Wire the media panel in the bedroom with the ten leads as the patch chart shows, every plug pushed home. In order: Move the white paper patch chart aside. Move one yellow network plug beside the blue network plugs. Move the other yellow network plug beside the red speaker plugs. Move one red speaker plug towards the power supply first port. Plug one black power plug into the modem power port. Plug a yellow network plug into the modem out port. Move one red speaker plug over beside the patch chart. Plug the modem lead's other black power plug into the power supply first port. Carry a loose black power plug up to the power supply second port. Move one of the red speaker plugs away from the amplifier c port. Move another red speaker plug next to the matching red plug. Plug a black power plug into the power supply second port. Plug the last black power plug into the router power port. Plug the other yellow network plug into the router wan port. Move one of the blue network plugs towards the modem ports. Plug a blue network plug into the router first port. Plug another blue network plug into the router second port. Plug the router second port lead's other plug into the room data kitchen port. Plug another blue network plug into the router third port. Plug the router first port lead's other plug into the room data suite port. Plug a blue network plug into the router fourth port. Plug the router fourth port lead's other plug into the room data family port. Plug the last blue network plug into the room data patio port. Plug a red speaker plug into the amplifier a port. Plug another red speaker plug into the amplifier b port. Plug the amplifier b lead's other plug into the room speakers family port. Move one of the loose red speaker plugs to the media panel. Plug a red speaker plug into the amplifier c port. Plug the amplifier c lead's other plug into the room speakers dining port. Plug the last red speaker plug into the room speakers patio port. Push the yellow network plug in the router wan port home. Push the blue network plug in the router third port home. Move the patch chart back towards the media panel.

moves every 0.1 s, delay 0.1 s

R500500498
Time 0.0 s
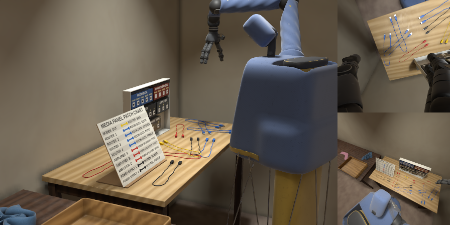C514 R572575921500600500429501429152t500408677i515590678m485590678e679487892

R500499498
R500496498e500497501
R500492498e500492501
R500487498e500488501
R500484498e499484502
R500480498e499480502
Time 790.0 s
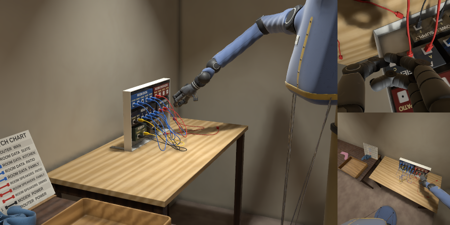C514 R511643899431568525440467427000t500480670i515489663m485475619e653522918

Rt500491501i500520512
hold
hold
Rt500496500i500512507
Rt500499499
Ri500504503
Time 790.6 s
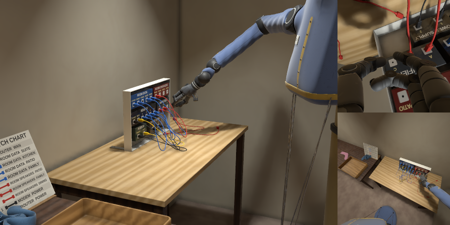C514 R511643899431568525440467428000t500471671i515510676m485475619e653522918

hold
hold
hold
R515497502500502500500
R531494506500504500500
R547491512500506500500
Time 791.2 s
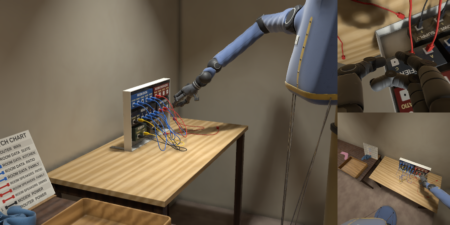C514 R514643900432568527438467429000t500471670i515512678m485475619e654520918

R554491520499508500500
R547498534497511500500
R531506547496513500500
R513514557494515500500
R500517561493516499500
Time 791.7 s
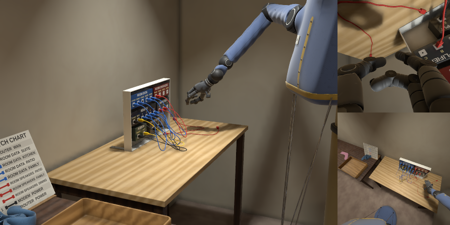C514 R535642917438570535427463443000t500471670i515512678m485475619e661503918

R493518561493516499500
R490518559494515499500
R486520557495514500500
R481522556495514500500
R474524552496513500500
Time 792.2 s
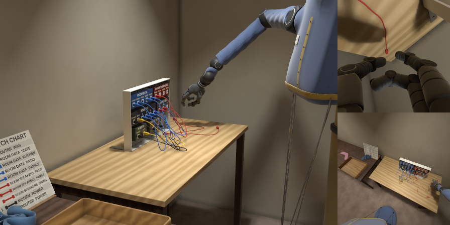C514 R530652949448575542415458469000t500471670i515512678m485475619e658512919

R468525549497511500500
R465528544497510500500
R466531540498509500500
R475533527499506500500e466550485
R486533514500504501500e472538487
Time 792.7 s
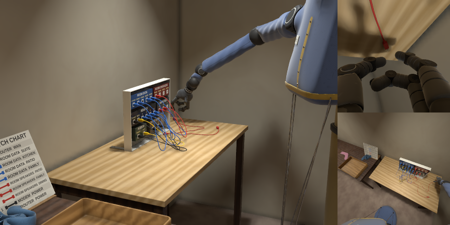C514 R513669975457578545410457489000t500471670i515512678m485475619e641542913

R494526505
R499519500
R501509498
R500503498
hold
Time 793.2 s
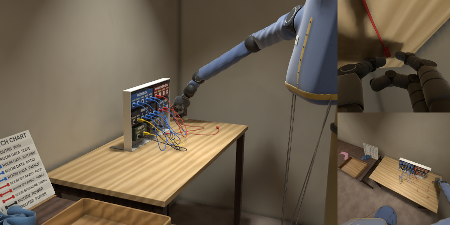C514 R511678977457577546411456490000t500471670i515512678m485475619e637549911

hold
hold
hold
R502503500
R503507501
R503509501
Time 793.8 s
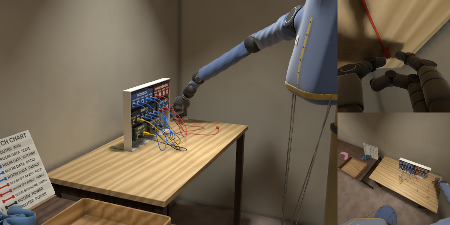C514 R511680977457577546411456490000t500471670i515512678m485475619e636550911

R502509501
R502507500
R502504500
R501503499t500501497
Rt500500496
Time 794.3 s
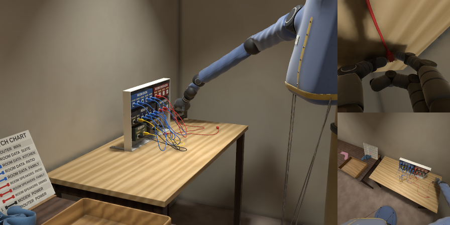C514 R512682978457577546411456490000t500474669i515512678m485475619e635552910

Rt500498496
Rt500498496
Rt500500496
R501499499501500500500t500503497i500501500
R501500499t500502502
